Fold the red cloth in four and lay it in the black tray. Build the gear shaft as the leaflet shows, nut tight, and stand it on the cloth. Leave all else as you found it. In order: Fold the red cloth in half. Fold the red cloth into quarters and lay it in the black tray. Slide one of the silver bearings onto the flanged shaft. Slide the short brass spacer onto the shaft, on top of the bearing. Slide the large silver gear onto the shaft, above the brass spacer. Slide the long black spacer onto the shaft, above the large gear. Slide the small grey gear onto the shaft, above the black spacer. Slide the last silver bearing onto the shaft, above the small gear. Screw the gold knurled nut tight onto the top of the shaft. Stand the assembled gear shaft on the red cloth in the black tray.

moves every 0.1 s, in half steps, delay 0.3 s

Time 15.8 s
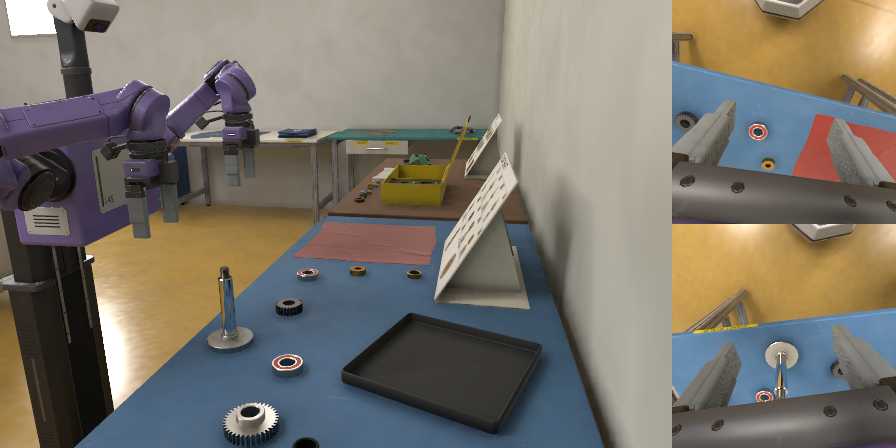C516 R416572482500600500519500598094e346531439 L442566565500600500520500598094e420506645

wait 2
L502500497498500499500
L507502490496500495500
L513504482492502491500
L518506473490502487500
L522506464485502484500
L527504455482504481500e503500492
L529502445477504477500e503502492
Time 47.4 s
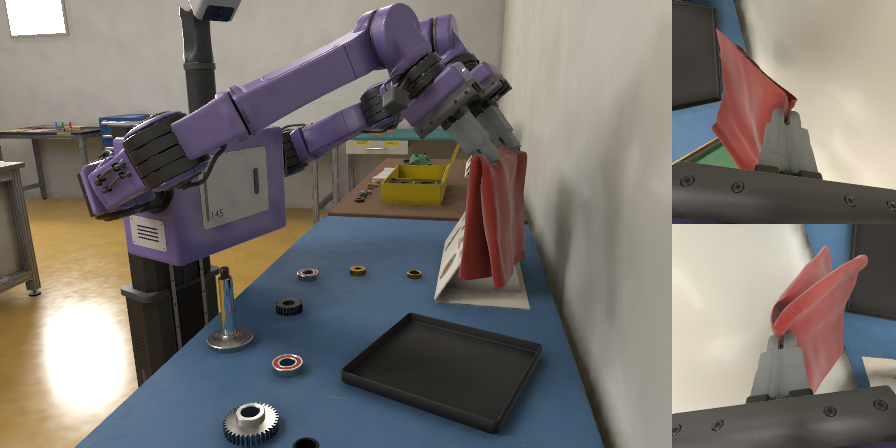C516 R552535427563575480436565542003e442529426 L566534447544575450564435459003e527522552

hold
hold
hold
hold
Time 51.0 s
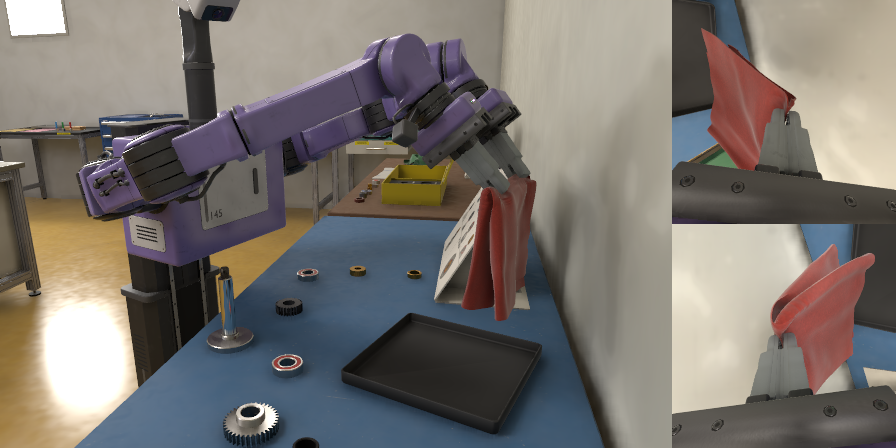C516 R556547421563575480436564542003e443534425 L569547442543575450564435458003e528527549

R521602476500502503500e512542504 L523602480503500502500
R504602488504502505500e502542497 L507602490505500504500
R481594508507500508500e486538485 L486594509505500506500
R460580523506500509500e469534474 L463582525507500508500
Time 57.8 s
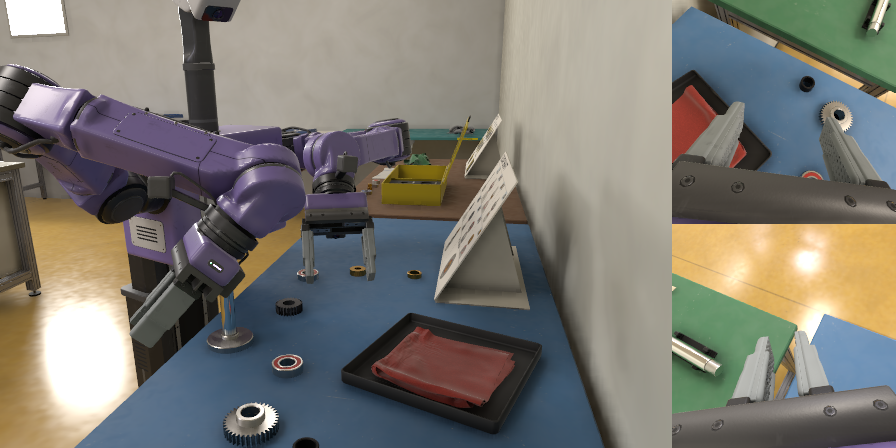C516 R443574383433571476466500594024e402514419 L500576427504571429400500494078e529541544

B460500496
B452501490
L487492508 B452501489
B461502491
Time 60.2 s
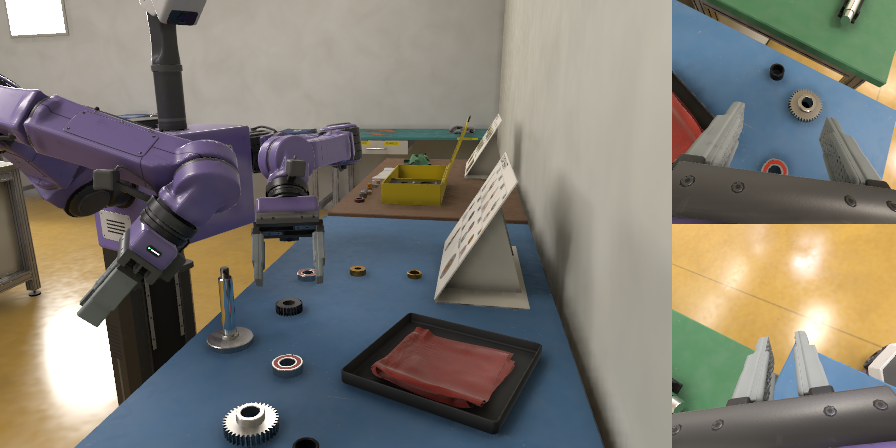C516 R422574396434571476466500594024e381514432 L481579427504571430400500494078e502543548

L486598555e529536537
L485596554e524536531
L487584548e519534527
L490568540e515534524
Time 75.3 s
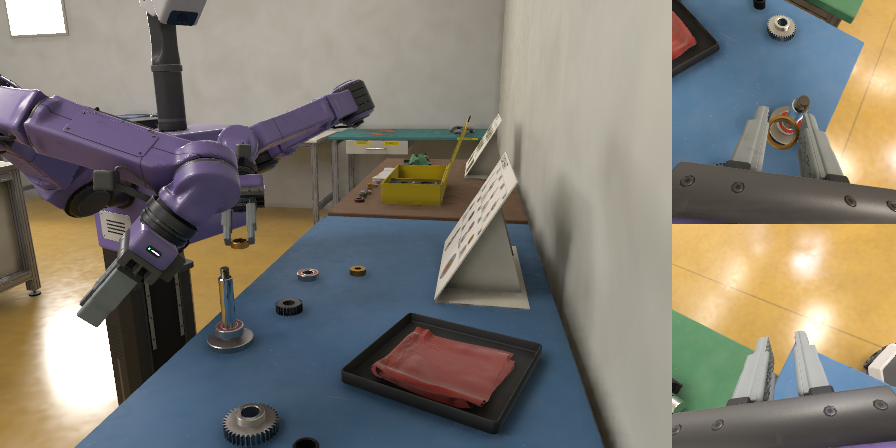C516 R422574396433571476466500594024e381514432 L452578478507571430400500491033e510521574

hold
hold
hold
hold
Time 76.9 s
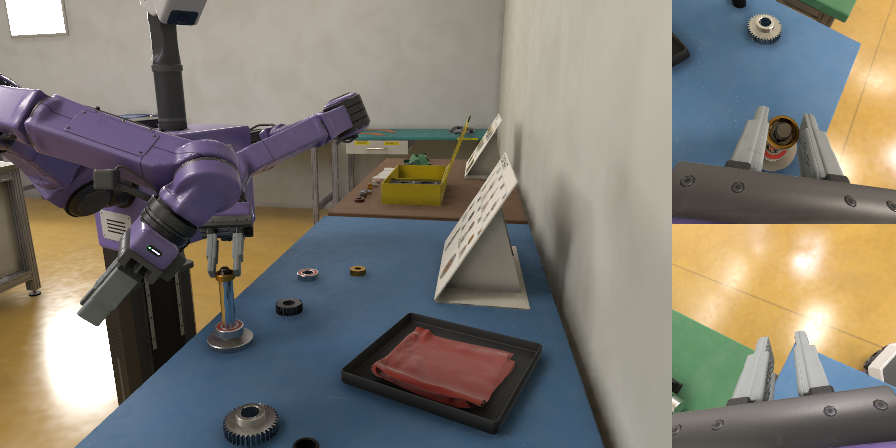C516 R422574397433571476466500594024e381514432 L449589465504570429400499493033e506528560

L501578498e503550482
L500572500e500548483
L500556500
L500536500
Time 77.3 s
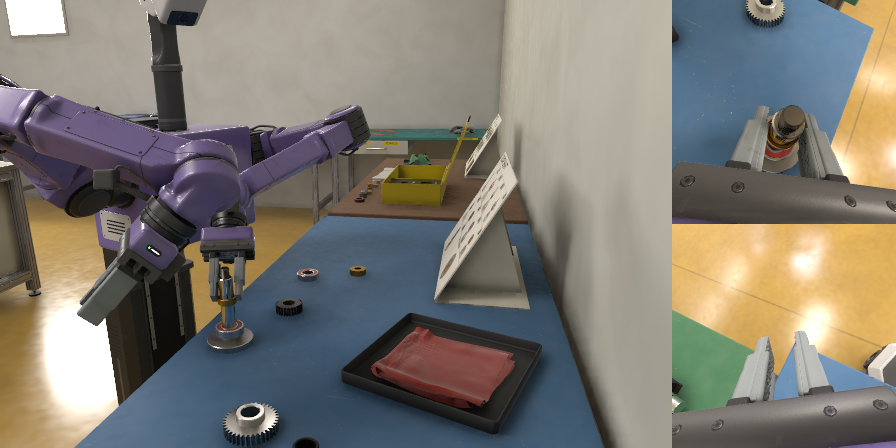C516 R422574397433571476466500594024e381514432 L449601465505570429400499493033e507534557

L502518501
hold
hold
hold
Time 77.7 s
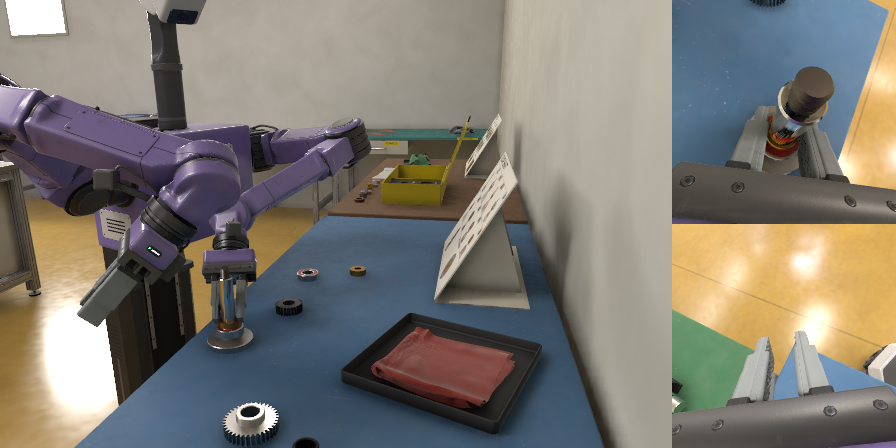C516 R423574397433571476466500594024e381514432 L449611465505570429400499493033e507542554

hold
L500504500503500500526
hold
hold
L500500500500500500500
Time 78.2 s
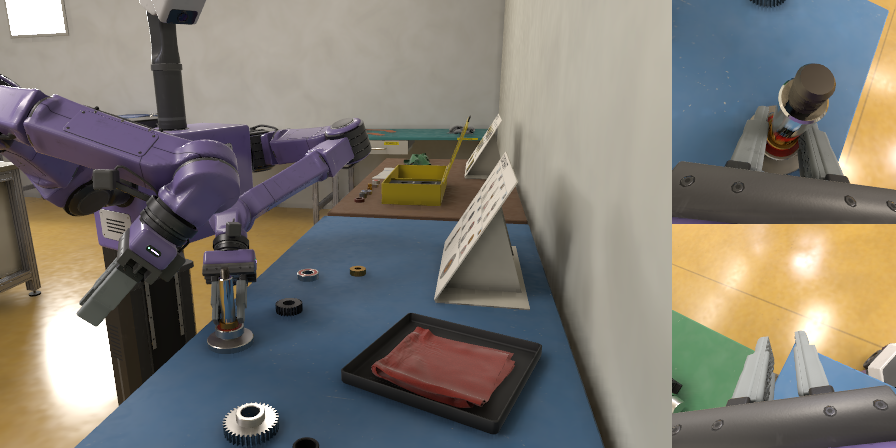C516 R422574397433571476466500594024e381514432 L449611465505570429400500493033e507542554

hold
hold
hold
hold
R520516503500486500540e510504500 L500482517
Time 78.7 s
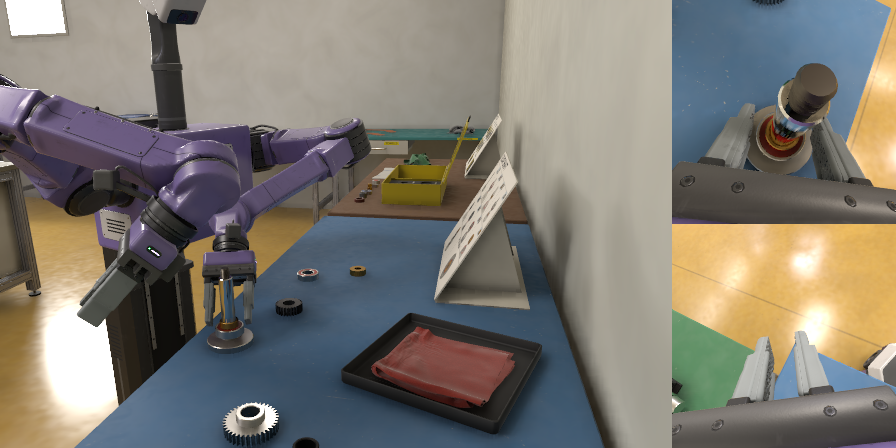C516 R422574397433571476466500594024e381514432 L449611465505570429400500493059e507542554

R544534505500470500540e522516494 L498462536
R568552509500454500540 L496442565500498503500
R582560512500446500500 L494430581501496506500
R592568512500440500500 L490418586502492511500e519444564
R594572511500436500500 L485406579504486518500e513442565
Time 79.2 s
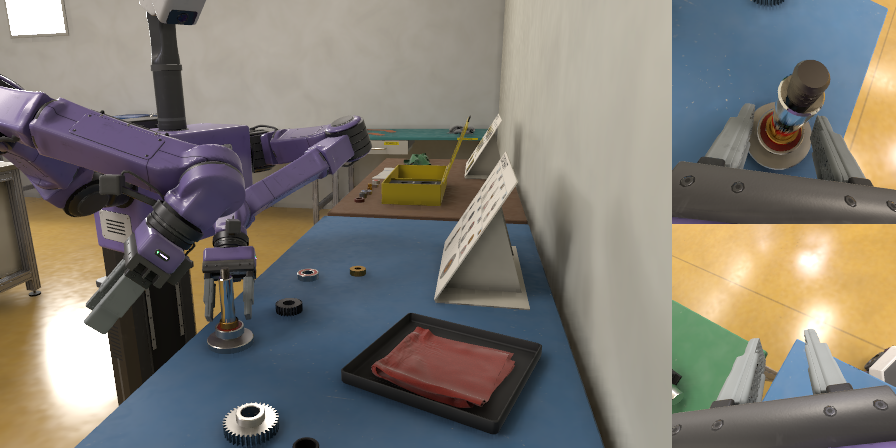C516 R425577397435571471459500591057e383515432 L449609468505571429400500493059e508540556

R596572512500436497500 L481398571505482524500e506440565
R595572514500436497500 L482394567507478528500e501438568
R596570515500436497500 L487396563507476528500e499442574
R595570517501438498500 L497400560507476530500e500454583
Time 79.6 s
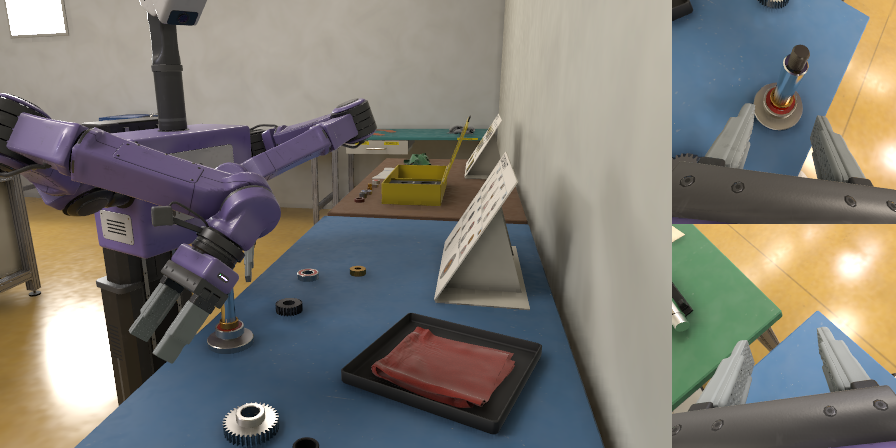C516 R441588399449570451430499572066e390523428 L448594482504571430401494488059e511530567

R585560514501444498500 L519414554507474533500e507476593
R569550512498454499500 L542434547507474533500e515500599
R544530508498472499500 L575462534509472532500e522530600
L597484521509472532500
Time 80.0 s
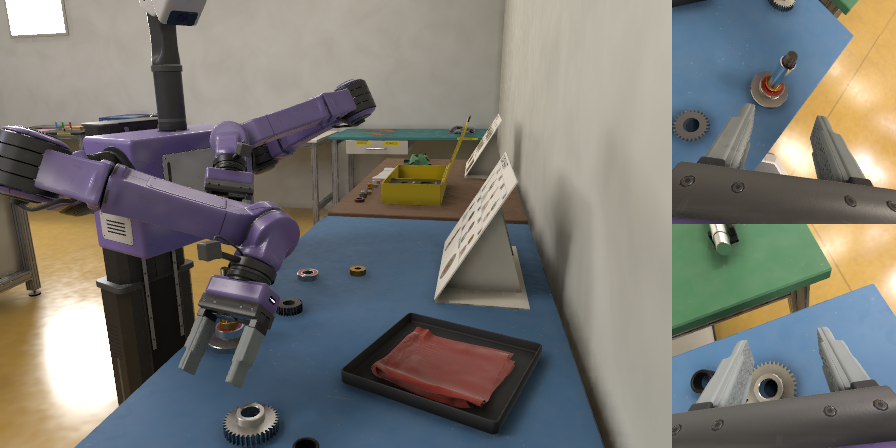C516 R458601401472571435408499540066e396533426 L445576494501574433406478474059e511520580

R507502500501496498500 L614506511510474530500
L621516506509474527500
L622524505508476526500
R498500499 L622524502508476526500e505554556
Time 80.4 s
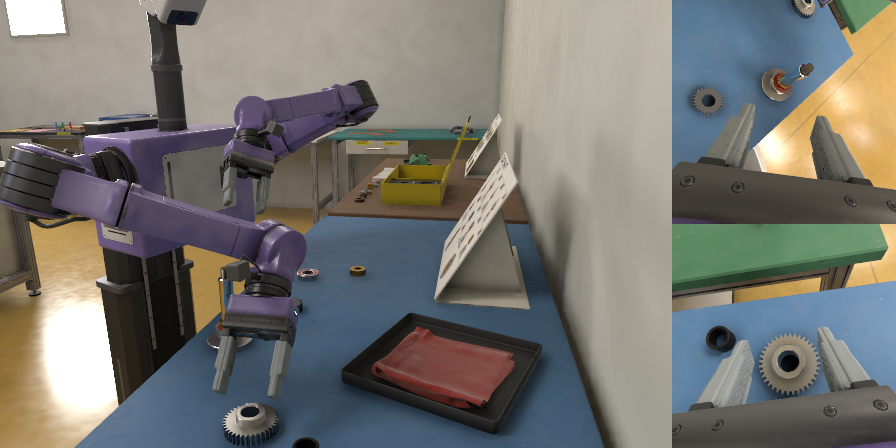C516 R468608403485570431402500520066e399538426 L456567501497577436418461458059e515523598

L622524502508476526500e502548544
L619524502509476524500e501542531
L606520503507478520500e499528524
L587518501507482518500
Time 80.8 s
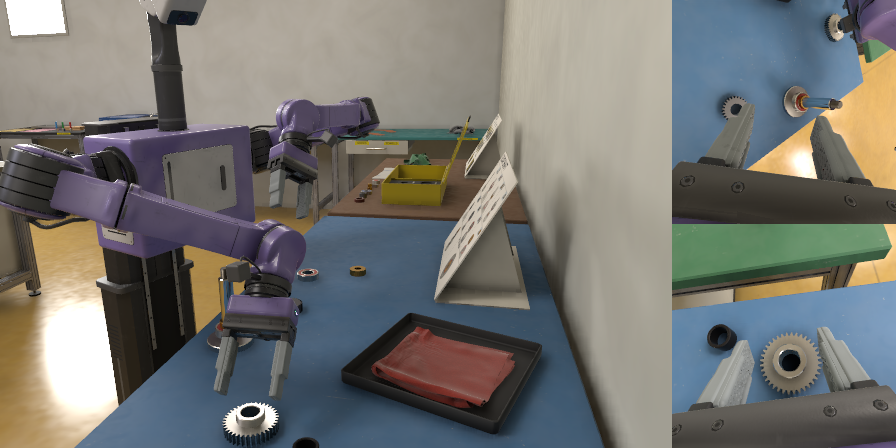C516 R468608403486571431402500519066e399538426 L478570502492579439434450444059e516533612

L554510501
hold
L503500500500498500500
hold
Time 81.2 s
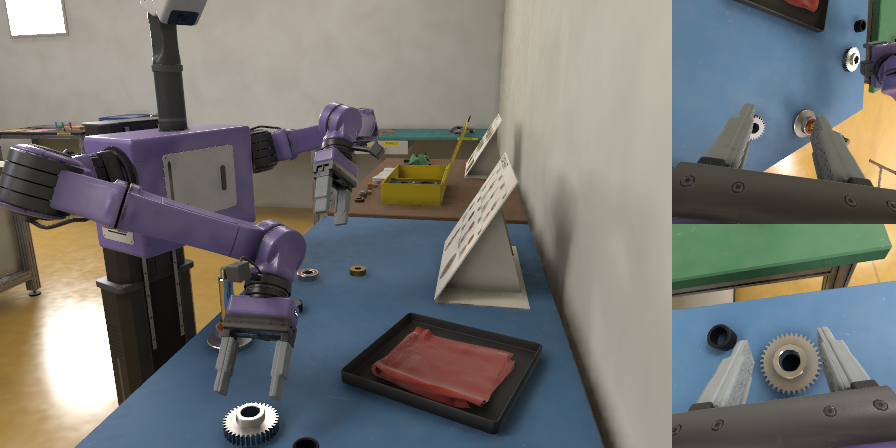C516 R468608403486571431402500519066e399538426 L498574502489580442449445434059e516540617

hold
R500514500
R500530500
R499540502
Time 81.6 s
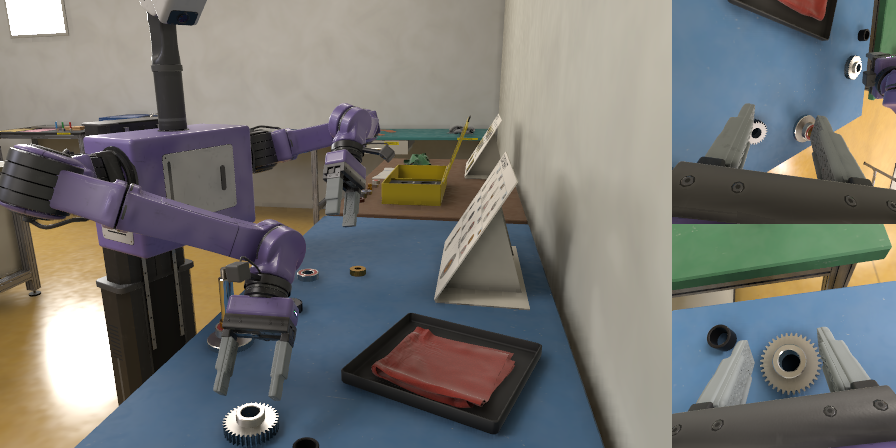C516 R468608403486571431402500520066e399538426 L501575502489581442452444432059e516540617

R499538502
R499526502
hold
R500502500
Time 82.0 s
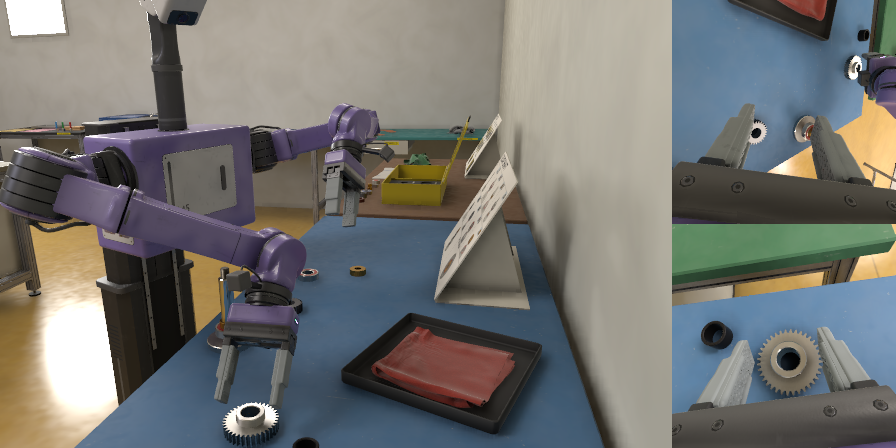C516 R468612403486571431402500520066e400540426 L501575502489581442452445432059e516540617

R500500500498500499460
R500500500498500499460
R500500500500500500460
R500500500500500500490
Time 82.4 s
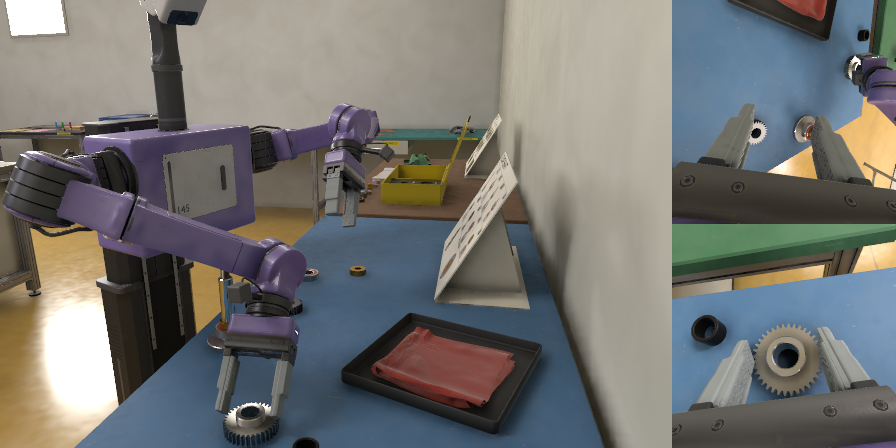C516 R468615403486571431402500520066e401541426 L501575502489581442452445432059e516540617

R500500500500500500490
R500500500500500500490
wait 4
R499476504e491494498
R498448509e486480499
R496412522e479460501
R493392535e481450506
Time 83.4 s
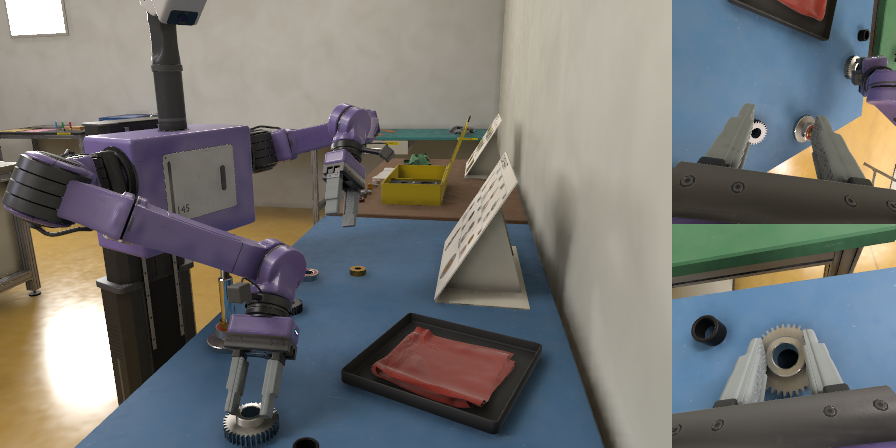C516 R467615403486571430402500520038e401541426 L501575502489581442452445432059e516540617

R491380546
R492378547
R492378547
R492380547e487436523
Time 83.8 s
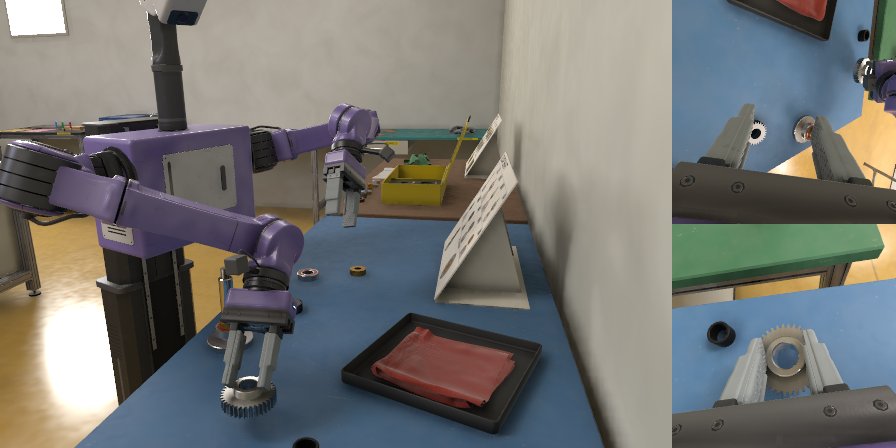C516 R467604406486571431402500520038e397536426 L501575502489581442452445432059e516540617

R489382554e488436526
R486390565
R484406581
R481428598
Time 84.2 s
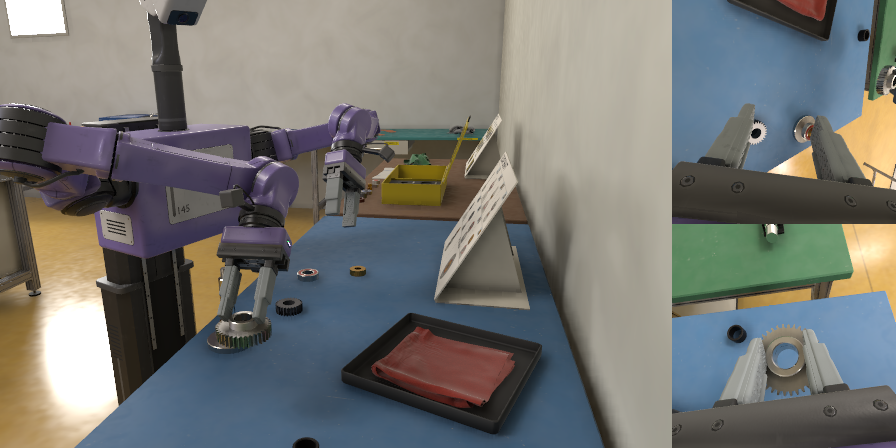C516 R465582414486571431402500519038e394524429 L501575502489581442452445432059e516540617

R478454611
R477476620e518438556
R477496623
R476508625
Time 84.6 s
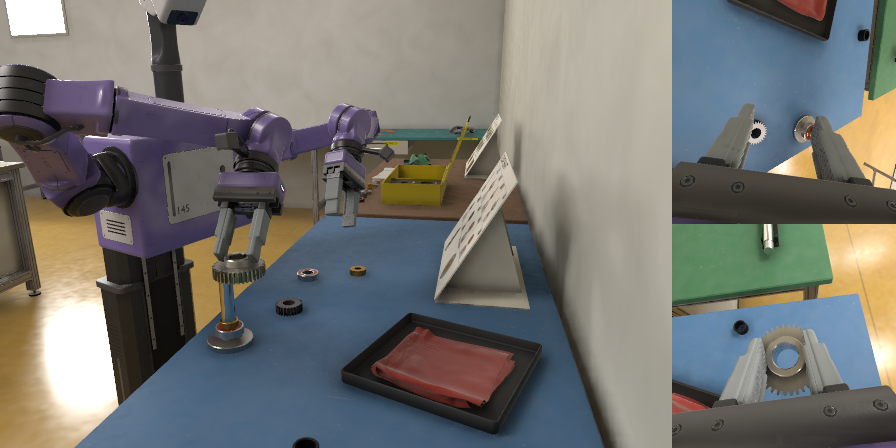C516 R462566428487571431402500519038e393511436 L501575502489581442452445432059e516540617

R475520622
R475530619e544466564
R475540616
R477546610
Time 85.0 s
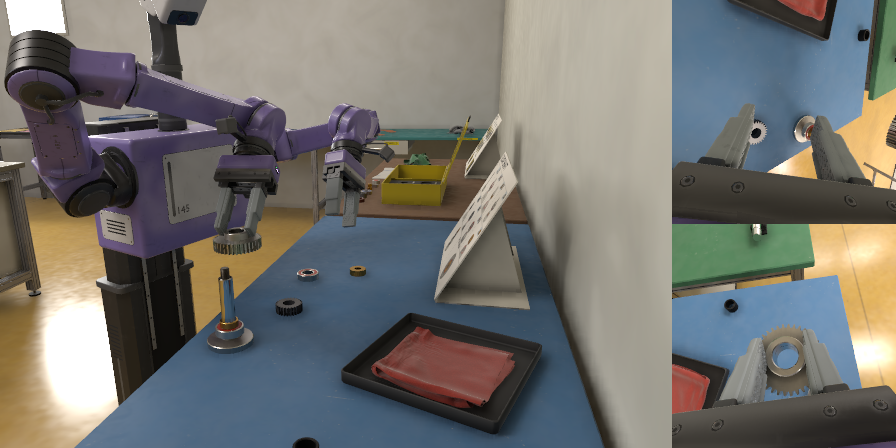C516 R458564450486571431402500519038e397501446 L501575502489581442452445432059e516540617

R479544597
R484538581
R489524552
hold
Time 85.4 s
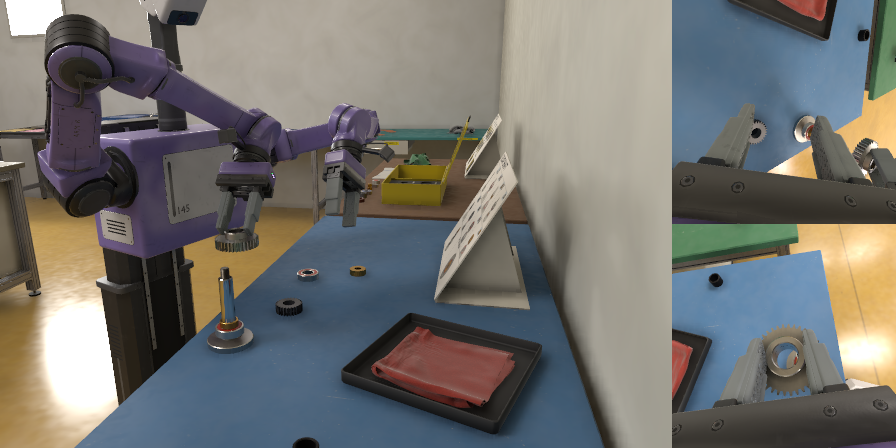C516 R454571470486570430402500519038e406495458 L501575502489581442452445432059e516540617

hold
hold
hold
R495498474e488508473
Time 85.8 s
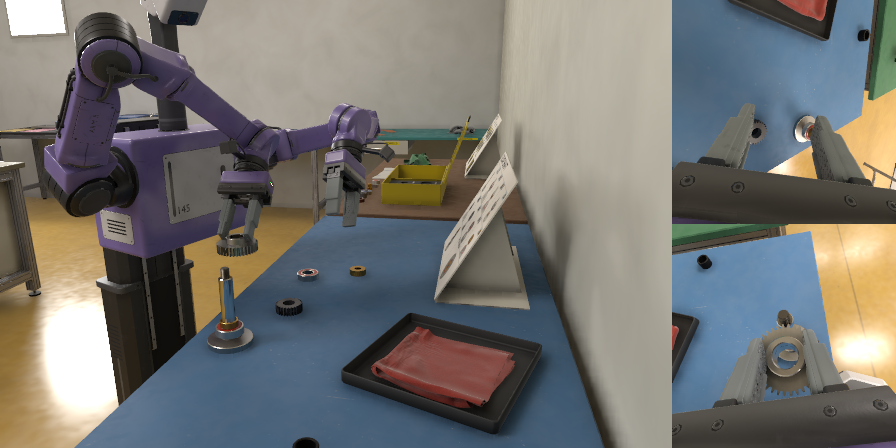C516 R452576481486571430402500520038e411494465 L501575502489581442452444432059e516540617

R488498446e473514449
R482502421
R482506418
R486518442
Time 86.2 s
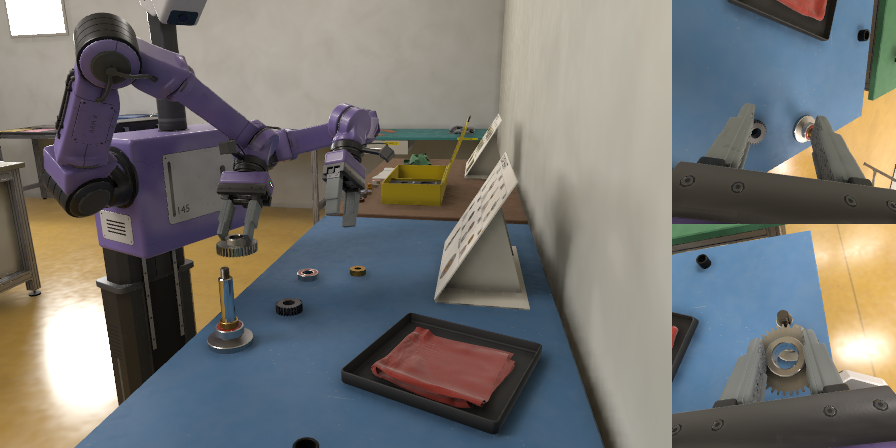C516 R452576480486571431402500520038e411495464 L501575502489581442452444432059e516540617

R493528472
R498532496
R500530503
R502528501
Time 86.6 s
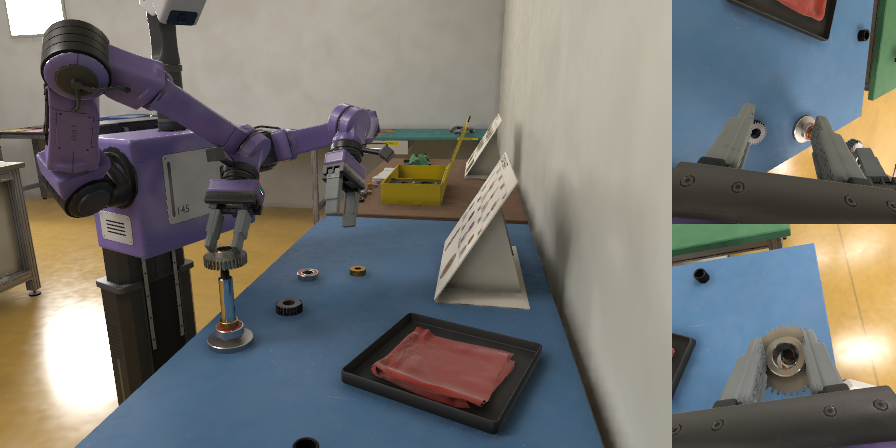C516 R449578466486571431402500520038e404498453 L501575502489581442452445432059e516540617

R500534500e524522491
R499552502
R499568502
R499576502
